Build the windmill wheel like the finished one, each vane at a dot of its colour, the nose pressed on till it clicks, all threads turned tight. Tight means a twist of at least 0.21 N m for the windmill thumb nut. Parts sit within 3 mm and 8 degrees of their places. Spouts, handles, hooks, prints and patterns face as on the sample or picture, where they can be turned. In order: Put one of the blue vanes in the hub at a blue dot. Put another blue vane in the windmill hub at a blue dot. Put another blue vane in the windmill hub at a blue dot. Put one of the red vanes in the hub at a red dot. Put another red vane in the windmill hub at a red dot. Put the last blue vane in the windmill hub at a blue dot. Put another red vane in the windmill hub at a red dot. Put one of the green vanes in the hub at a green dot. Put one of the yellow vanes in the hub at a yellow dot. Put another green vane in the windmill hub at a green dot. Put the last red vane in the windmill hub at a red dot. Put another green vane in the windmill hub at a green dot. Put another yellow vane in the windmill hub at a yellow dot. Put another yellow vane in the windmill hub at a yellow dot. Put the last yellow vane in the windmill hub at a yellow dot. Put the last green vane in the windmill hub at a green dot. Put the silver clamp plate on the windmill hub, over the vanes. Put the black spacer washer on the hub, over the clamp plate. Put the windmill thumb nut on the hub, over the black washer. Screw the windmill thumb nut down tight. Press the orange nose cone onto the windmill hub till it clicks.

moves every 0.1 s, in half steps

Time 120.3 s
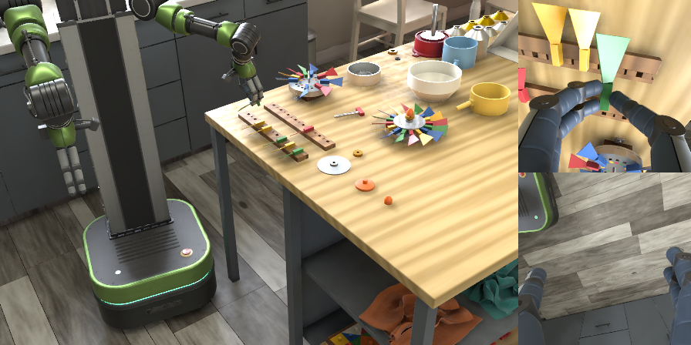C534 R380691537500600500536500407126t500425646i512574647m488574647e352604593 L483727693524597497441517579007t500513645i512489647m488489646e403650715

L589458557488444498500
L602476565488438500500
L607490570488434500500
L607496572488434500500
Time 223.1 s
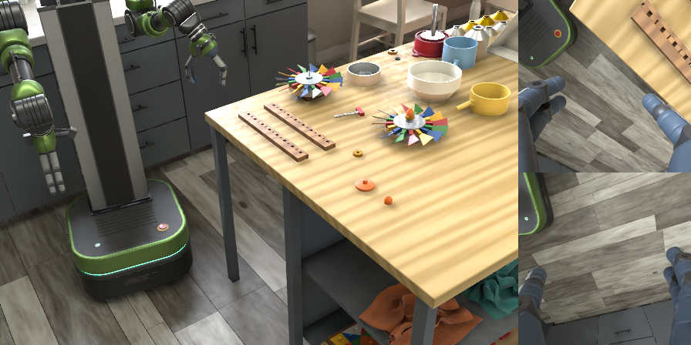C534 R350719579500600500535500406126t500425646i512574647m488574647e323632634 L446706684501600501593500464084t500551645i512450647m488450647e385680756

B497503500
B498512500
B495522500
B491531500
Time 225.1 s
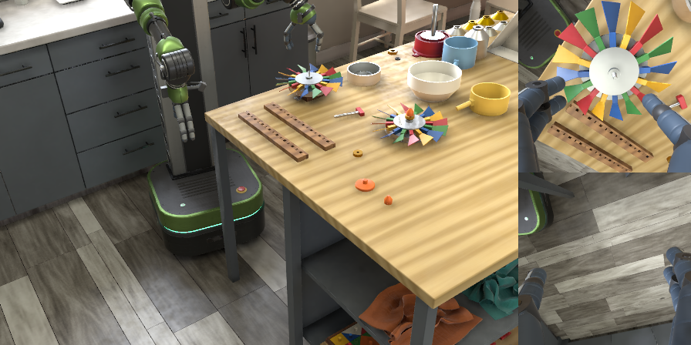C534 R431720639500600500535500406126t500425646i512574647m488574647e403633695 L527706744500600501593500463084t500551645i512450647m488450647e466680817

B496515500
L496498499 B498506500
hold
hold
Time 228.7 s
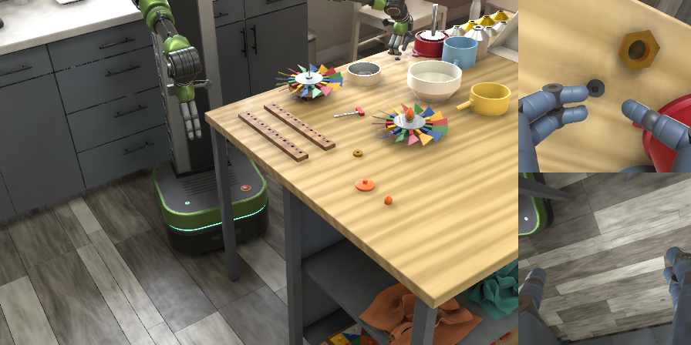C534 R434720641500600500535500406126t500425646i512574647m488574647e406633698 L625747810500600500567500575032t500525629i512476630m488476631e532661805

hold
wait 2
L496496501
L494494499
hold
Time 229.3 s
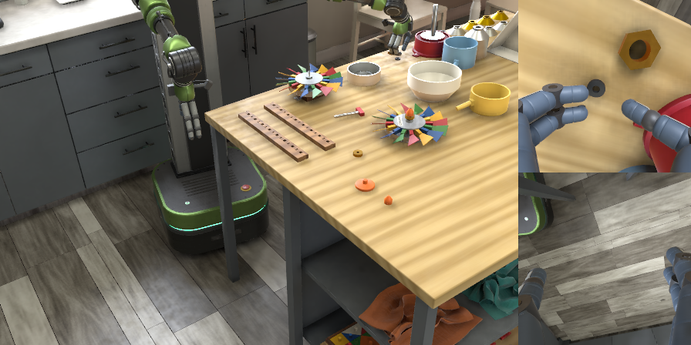C534 R434720641500600500535500406126t500425646i512574647m488574647e406633698 L625746810500600500567500575032t500525629i512476630m488476631e532662805

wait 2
L498498502
hold
L496500499
L491506496
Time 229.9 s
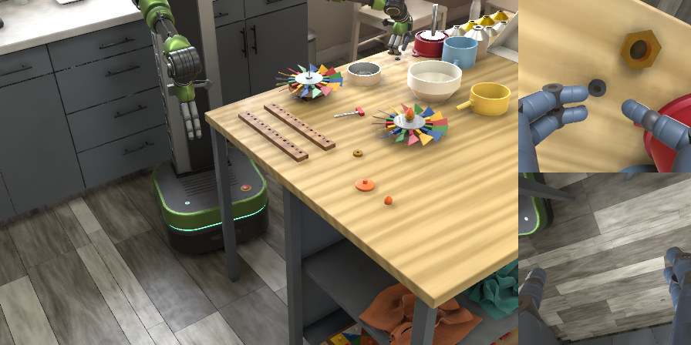C534 R434720641500600500535500406126t500425646i512574647m488574647e406633698 L625746809500600500567500575032t500525629i512476630m488476631e531662805

L487514496
L485520495
L489522496
L494520499
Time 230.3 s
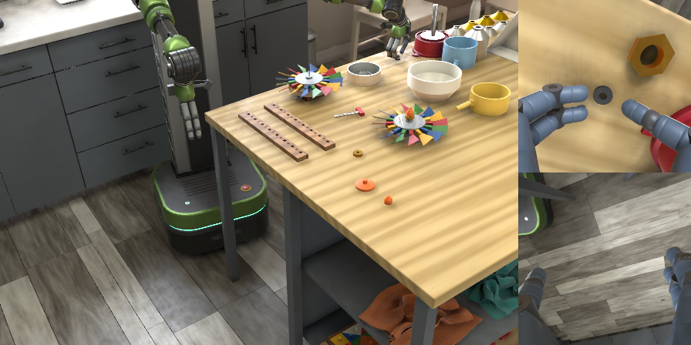C534 R434720641500600500535500406126t500425646i512574647m488574647e406633698 L623750808500600500567500575032t500525629i512476630m488476631e531662804

L498516500
L498512502
L498506502
hold
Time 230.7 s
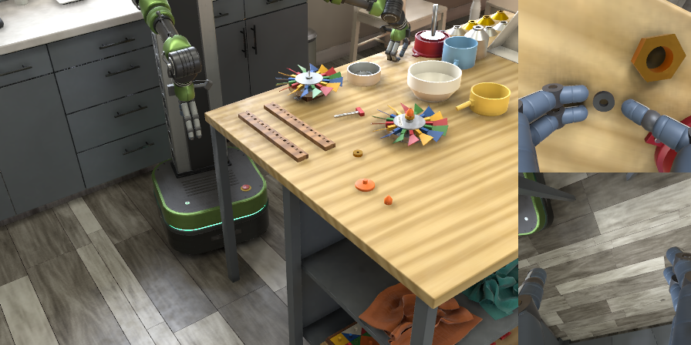C534 R434720641500600500535500406126t500425646i512574647m488574647e406633698 L623752808500600500567500575031t500525629i512476630m488476631e532661804

hold
hold
Lt500496501i500505500m500505500
hold
Lt500496500i500505500m500505500
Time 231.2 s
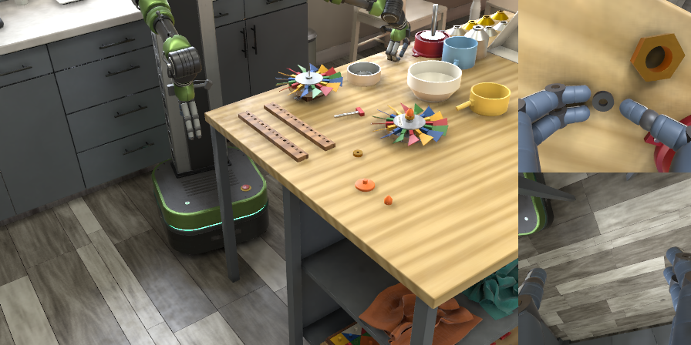C534 R434720641500600500535500406126t500425646i512574647m488574647e406633698 L623752808500600500567500575026t500523629i512479630m488479631e533661804

Lt500495500i500505500m500505500
Lt500495500i500505500m500505500
Lt500495500i500505500m500505500
Lt500496500i500505500m500505500
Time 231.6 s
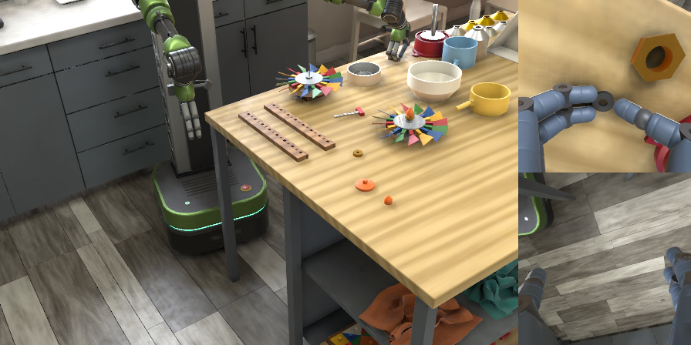C534 R434720641500600500535500406126t500425646i512574647m488574647e406633698 L623753808500600500567500575015t500517629i512485630m488485631e533661804

Lt500496501i500505500m500505500
Lt500499499i500501499m500501499
Lt500495497i500504497m500504497
Lt500491494i500507495m500506495
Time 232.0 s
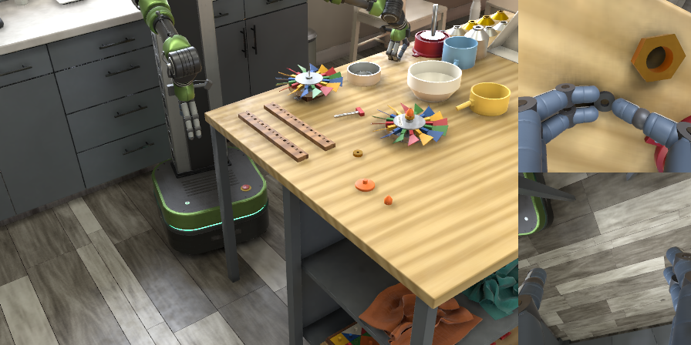C534 R434720641500600500535500406126t500425646i512574647m488574647e406633698 L623753808500600500567500575011t500515629i512486631m488487631e533661804

Li500508496m500507496
Lt500492496m500507497
hold
hold
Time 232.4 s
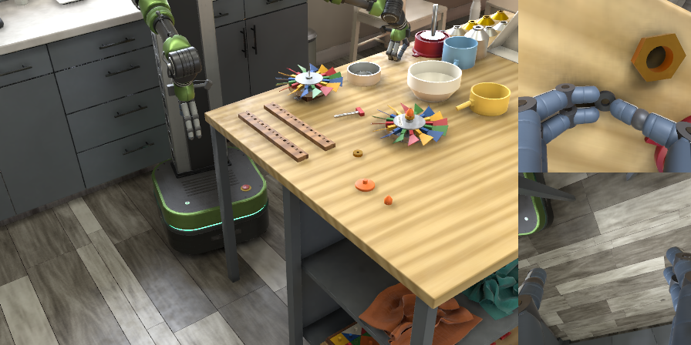C534 R434720641500600500535500406126t500425646i512574647m488574647e406633698 L623752808500600500567500575009t500514627i512486631m488488630e533661804

L496496501i500509496
L496490501
L496472499
L496450497
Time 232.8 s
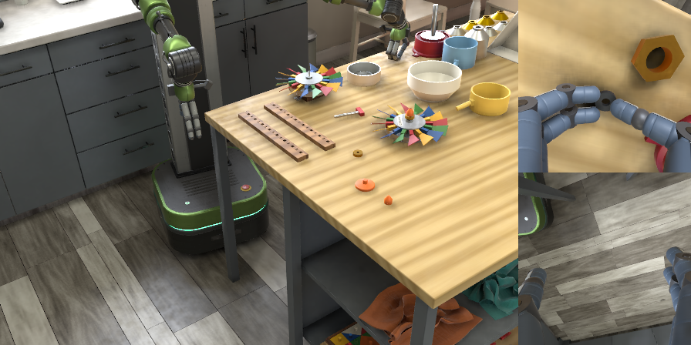C534 R434720641500600500535500406126t500425646i512574647m488574647e406633698 L623751808500600500567500575009t500514628i512487631m488489630e531662804

L484426489
L465408480500502500500
L440400461
L418402445500504502500
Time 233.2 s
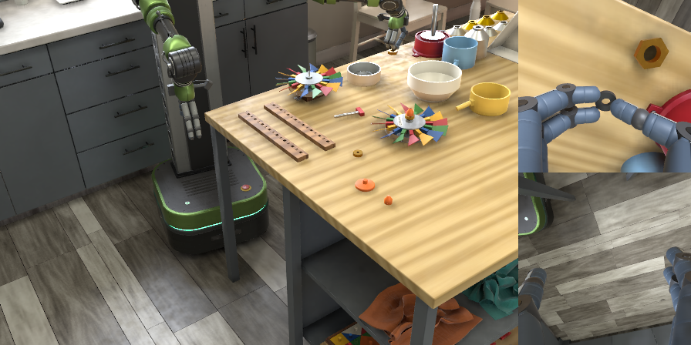C534 R434720641500600500535500406126t500425646i512574647m488574647e406633698 L618737805501600500567499574009t500514628i512487631m488489630e521668804

L403420430500506502500
L395440427500506502500
L392466424500506502500
L390482424500506502500
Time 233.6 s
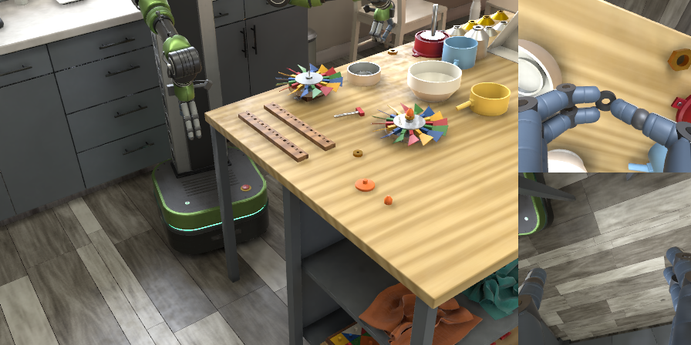C534 R434720641500600500535500406126t500425646i512574647m488574647e406633698 L601726792500600500570500572009t500514628i512487631m488489630e505675802

L390494424500506500500
L390498424500506500500
L392500422498506502500
L392498424500506502500
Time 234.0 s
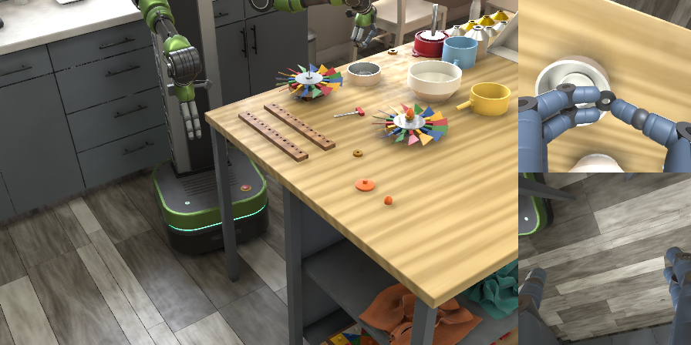C534 R434720641500600500535500406126t500425646i512574647m488574647e406633698 L582725778501600500572499569009t500514628i512487631m488489630e492679803

L392498424500506502500
L392498424500506500500
L392500424498506500500
L392500424498506502500
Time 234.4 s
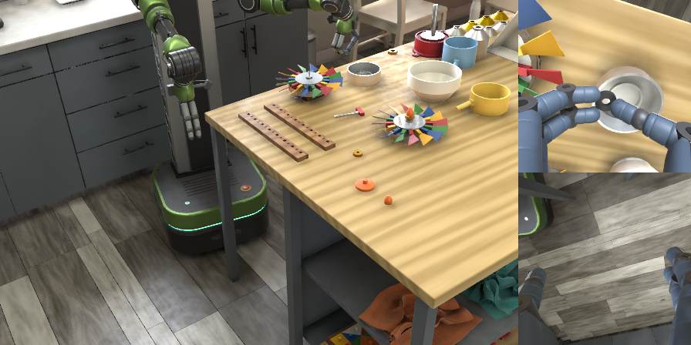C534 R434720641500600500535500406126t500425646i512574647m488574647e406633698 L564725765501600500575499567009t500514628i512487631m488489630e482680805

L392500424500506502500
L394498424500506502500
L396500425500506502500
L398500425498506502500
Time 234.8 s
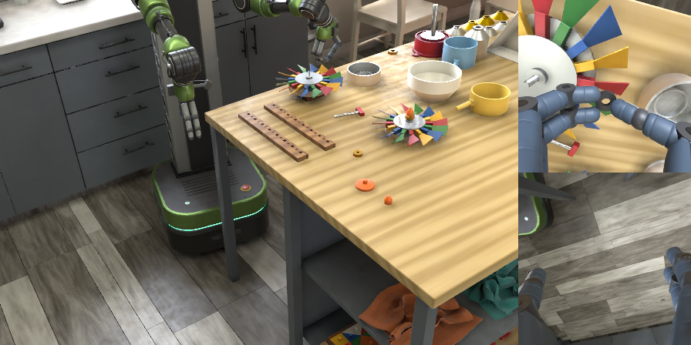C534 R434720641500600500535500406126t500425646i512574647m488574647e406633698 L545725751501600501577499564009t500514628i512487631m488489630e478680807

L408500433498506502500
L424498446500506502500
L449498465500506502500
L471500481500506502500
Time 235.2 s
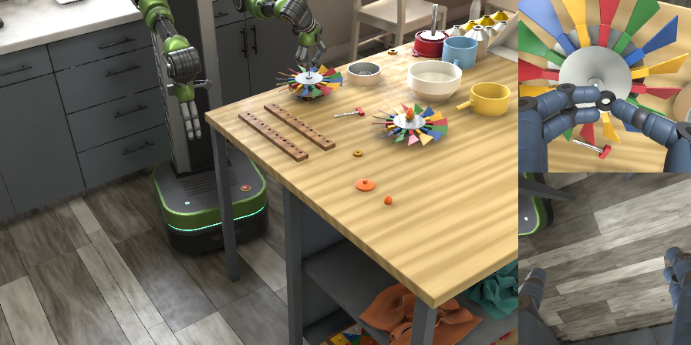C534 R434720641500600500535500406126t500425646i512574647m488574647e406633698 L532725741501600500579499561009t500514628i512487631m488489630e477680806

L487502492
L494502497498504502500
L498504500
hold
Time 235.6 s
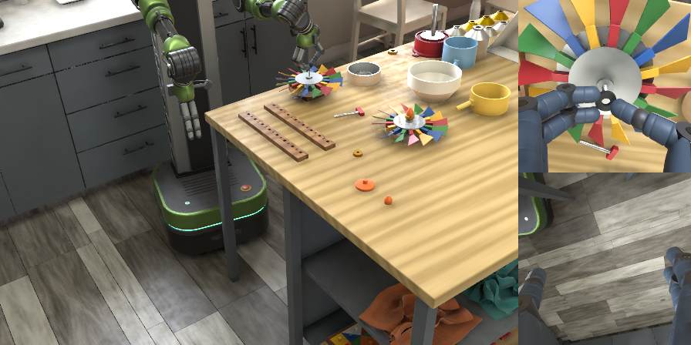C534 R434720641500600500535500406126t500425646i512574647m488574647e406633698 L530725740500600500581500559009t500514628i512487631m488489630e477680806

L500502502500502500500
Lt500491494i500508495m500506497
L500500502
hold
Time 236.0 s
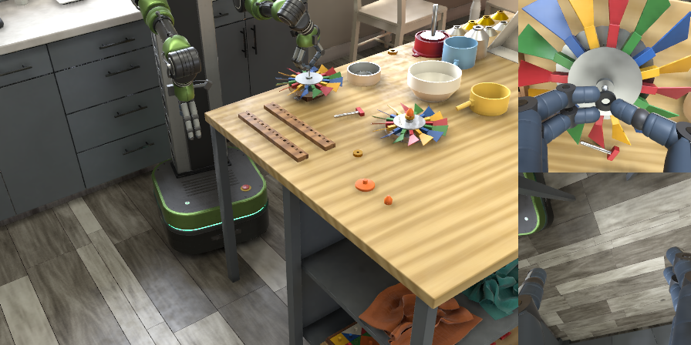C534 R434720641500600500535500406126t500425646i512574647m488574647e406633698 L530726740500600500581500558009t500514628i512487631m488489630e477680806

hold
hold
hold
L500500502
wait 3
L500502502502500500500
L500504502504500499500
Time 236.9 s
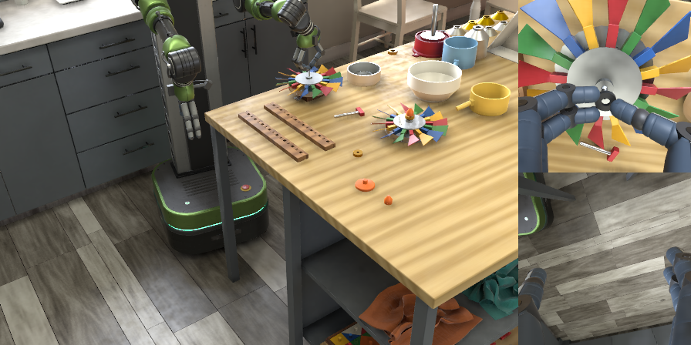C534 R434720641500600500535500406126t500425646i512574647m488574647e406633698 L530726740500600500581500558009t500514628i512487631m488489630e477680806

L500508502
L498508502
L498510502500500500500
L498510502
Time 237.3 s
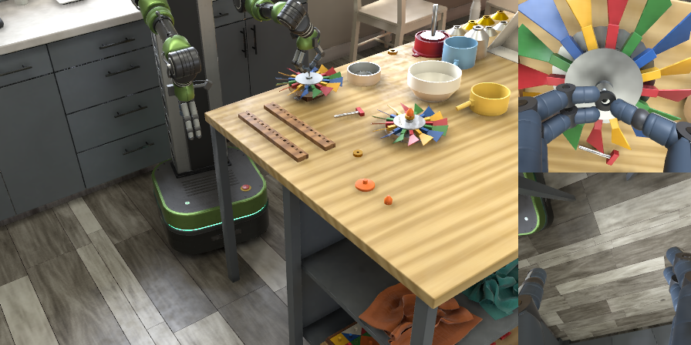C534 R434720641500600500535500406126t500425646i512574647m488574647e406633698 L530728740500600502581499558009t500514628i512487631m488489630e477680806

hold
hold
hold
L499508504
L499514504
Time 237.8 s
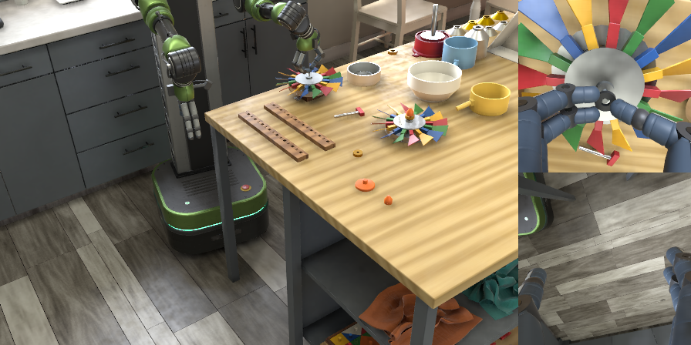C534 R433720641500600500535500406126t500425646i512574647m488574647e406633698 L530729740500600501581499558009t500514627i512487631m488488630e477680806

L499520504
L499520504
R497496506 L499516504
L497512504
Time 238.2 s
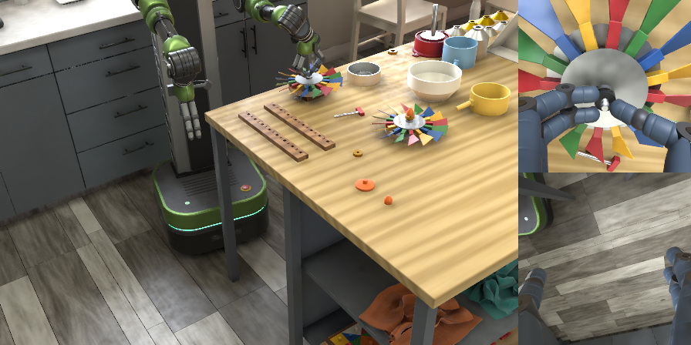C534 R434720640500600500535500406126t500425646i512574647m488574647e406633698 L530732740500600502581499558009t500514627i512486631m488488630e477680806

L497508504
hold
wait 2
Lt500494497i500507496m500505497
Lt500498499i500502499m500502499
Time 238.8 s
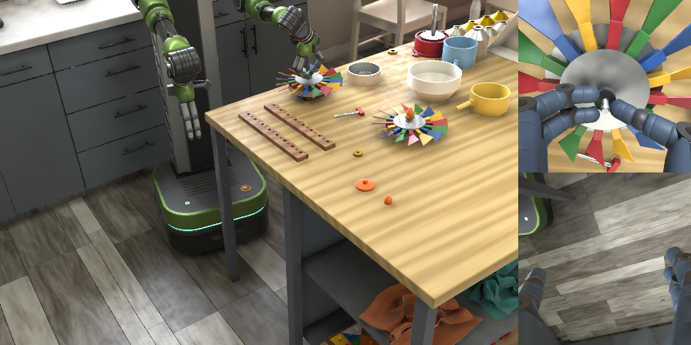C534 R434720640500600500535500406126t500425646i512574647m488574647e406633698 L530733740500600502581499558009t500514627i512486631m488488630e477680806

Lt500501500i500499500m500499500
Lt500502500i500498500m500498500
Lt500504500i500496500m500496500
Lt500505500i500495500m500495500
